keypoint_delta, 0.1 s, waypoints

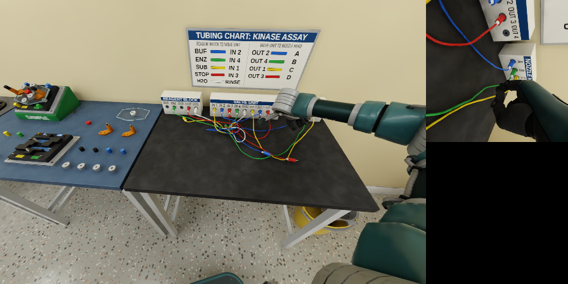R 365 444 479, 61 74 -29, 25 16 95, 0, tips 33 78 94, 29 110 122, 5 40 64, -10 37 59, -22 37 54. Base. Head -14 46. Camera 536, 0 72 69, 100 0 0

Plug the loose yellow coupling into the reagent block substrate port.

R519518528512490502512489502t500500501m500500500r500500501l501500501 B500500500 E499500
